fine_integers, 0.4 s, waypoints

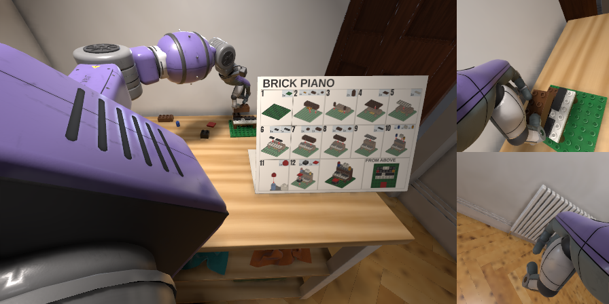R 454 -490 327, 0 0 -100, 76 -65 1, 7, tips 17 31 107, 18 63 108, 6 44 74, -10 40 66. L 531 599 94, -1 -1 -100, -92 -40 1, 16, tips 17 -25 107, 17 -67 108, 6 -45 63, -10 -43 56. Base. Head 60 40. Camera 171 74 391, 38 66 -64, 87 -50 0
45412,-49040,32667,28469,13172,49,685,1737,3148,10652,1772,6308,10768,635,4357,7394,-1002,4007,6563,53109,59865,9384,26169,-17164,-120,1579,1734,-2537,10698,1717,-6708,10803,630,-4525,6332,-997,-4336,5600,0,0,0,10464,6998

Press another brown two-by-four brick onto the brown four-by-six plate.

45427,-49067,32656,28475,13178,50,649,1741,3226,10646,1761,6286,10754,629,4379,7328,-1002,4029,6540,57256,60322,6169,25513,-18322,11,19,1745,-3139,10483,1834,-6026,10509,632,-4533,6333,-995,-4340,5593,0,38,-5,10461,6998
